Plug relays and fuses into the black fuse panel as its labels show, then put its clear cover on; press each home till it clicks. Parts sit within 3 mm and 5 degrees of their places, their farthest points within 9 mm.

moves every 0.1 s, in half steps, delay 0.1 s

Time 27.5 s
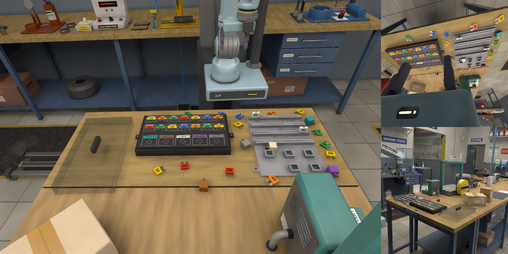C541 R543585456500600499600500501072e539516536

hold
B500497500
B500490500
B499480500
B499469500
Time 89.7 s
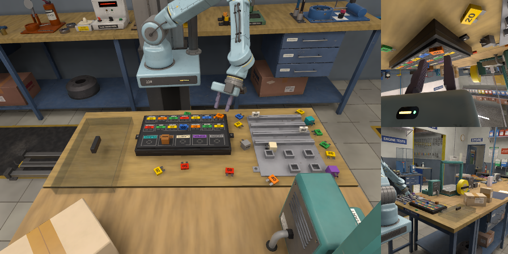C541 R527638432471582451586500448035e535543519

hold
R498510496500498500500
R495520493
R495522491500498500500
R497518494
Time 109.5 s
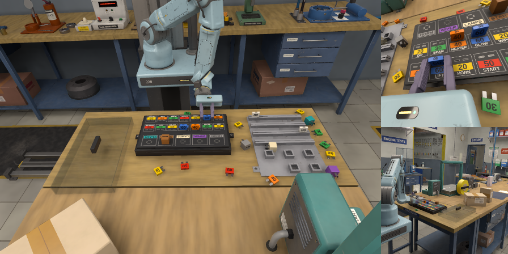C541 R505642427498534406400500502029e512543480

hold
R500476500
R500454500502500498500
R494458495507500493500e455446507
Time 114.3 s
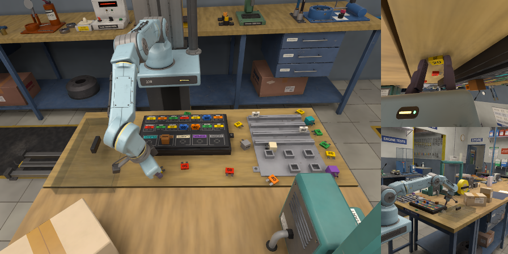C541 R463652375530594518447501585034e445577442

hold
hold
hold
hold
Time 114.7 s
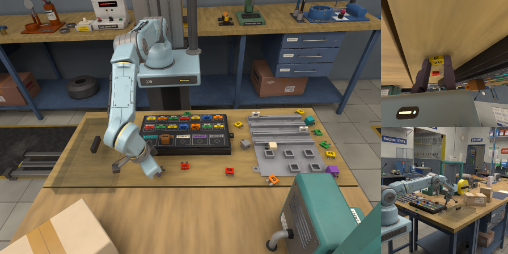C541 R463652375530594518447501585026e445577442

hold
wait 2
R500486500
R500474500498498500500
R500466500488494499500
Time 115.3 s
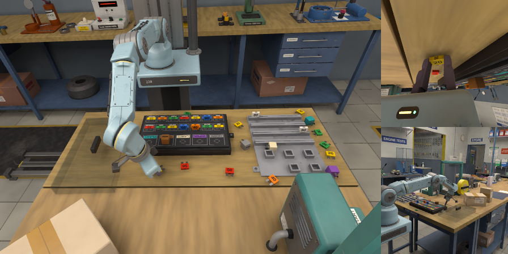C541 R463649375530594517447501585026e445574443

R500468502478492498500
R501468506470490497500
R505472509466488498500
R507474511464488498500
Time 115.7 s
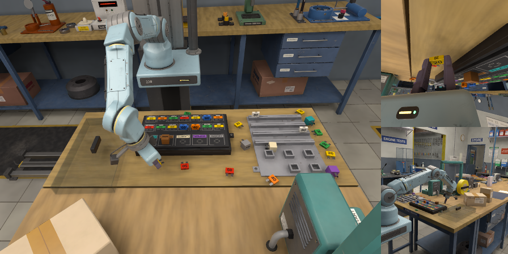C541 R463642376531595499441519578026e441557448

R509476513464488498500
R508476515464488500500
R510476517466488502500
R512476521465488504500
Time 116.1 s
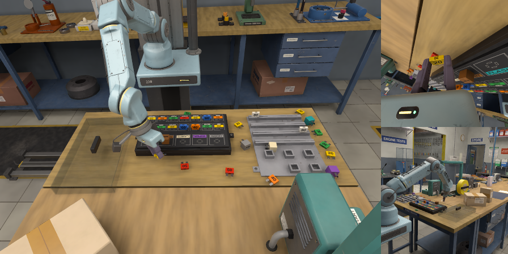C541 R466637379532592477434539564026e436543456

R513478524465488506500
R515478526465488508500
R519478526465488510500
R519478530466488512500
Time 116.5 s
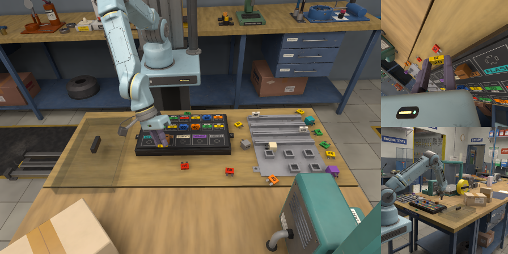C541 R469632385529585456426549546026e434533463

R521482532468488513500
R524488535468490515500
R524494537468490517500
R526496541468490519500
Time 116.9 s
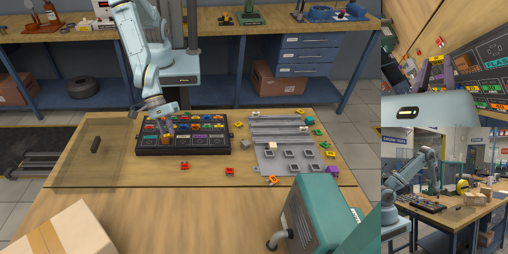C541 R473629392525576440419550530026e439527467

R525496543470492521500
R529496546469494523500
R531498548471494525500
R531498550471494527500
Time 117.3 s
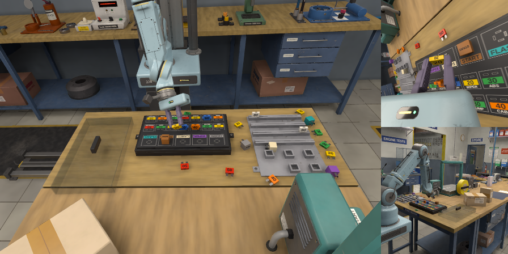C541 R480629403517563424409540512026e458522472

R532498552473496527500
R536500556475498527500
R538504561475498529500e584520505
R538512561475498529500
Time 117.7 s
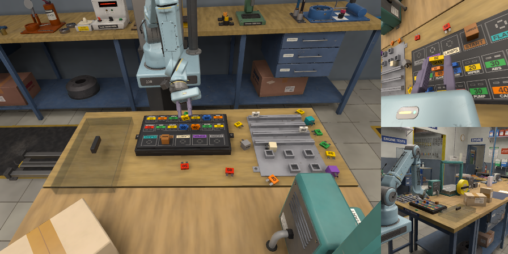C541 R488629416507549413402521504026e477524474

R536520560477498530500
R531526548479500526500
R523528533481502522500
R510526517488500515500
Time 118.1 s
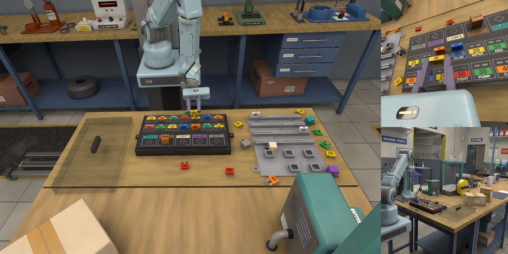C541 R494634427499536407400502502026e496535474

R503518506
R500510500
hold
hold
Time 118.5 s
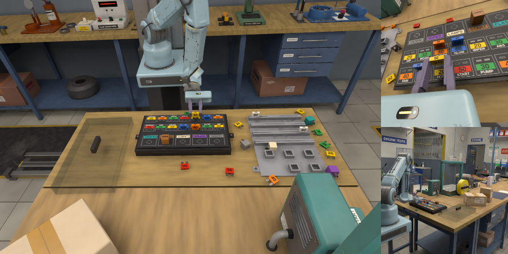C541 R495637427499534406400500501026e499539473

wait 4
R498502500
R498504500500502500500
R498506500
R500508500
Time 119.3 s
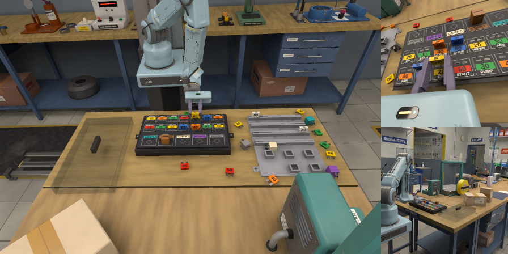C541 R494637427498534406400500502026e499539473

R500508500
R500508500
R500512498502500500500
R500512498e495510491
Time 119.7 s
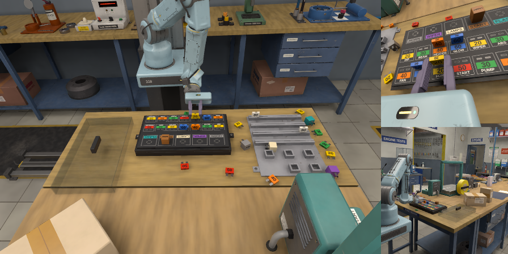C541 R494639428498533406400500502026e500541472

R500516498
R500516500
R500518498
R500522498
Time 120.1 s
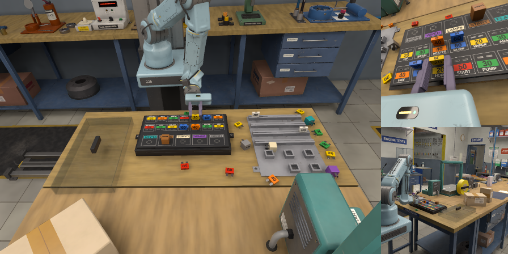C541 R494640428498533405400501502026e500543471

R500520498
hold
hold
R500510498
R500506498504500502510
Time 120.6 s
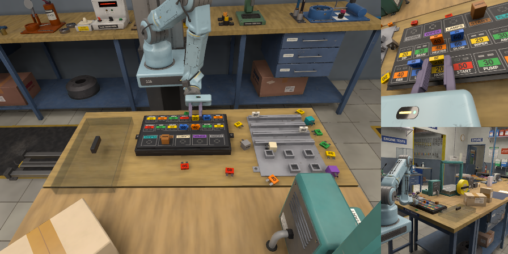C541 R494641428498533405400501502026e501543470

R498504498504500502503
hold
R498500500
hold
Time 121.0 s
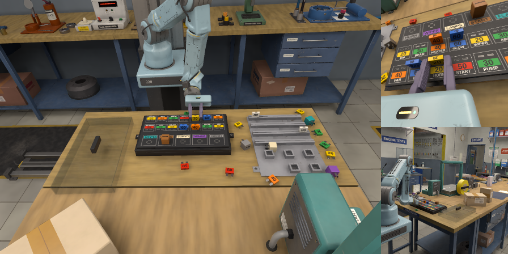C541 R494641427498534406400500502029e500543470

R500500500
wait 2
R500488500
R500476500
R500464502
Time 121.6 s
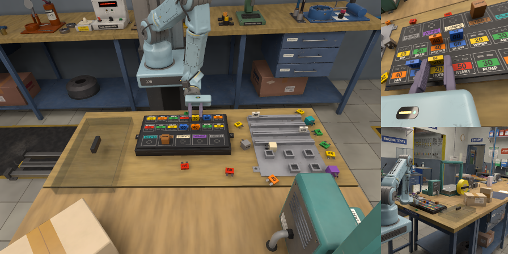C541 R494640427498534406400500502029e499540472

R500464500499502492504
R500476500499516456500e470476501
R500494500499530419500e462492482
R500500498499536403500
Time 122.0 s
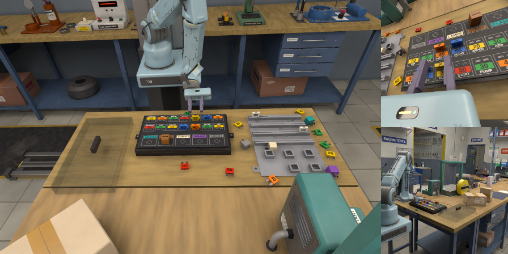C541 R494634428498534406403522510033e493535472

R500500500497536403500
R500500500496536405500e466506476
R502502500498534405500
R512498499502526426500
